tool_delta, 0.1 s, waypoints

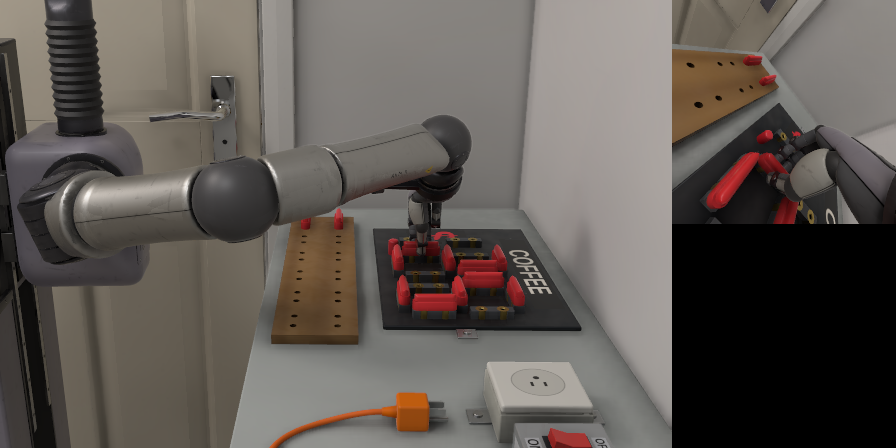R 120 409 1087, 0 100 3, 0 -3 100, 8, tips 11 28 104, 18 48 105, 1 48 104, -9 36 47. Base. Camera 426, 0 33 94, 100 0 0

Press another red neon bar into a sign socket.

R499500499500500500492t500501500i500499500m500499500r500500500 B500500500
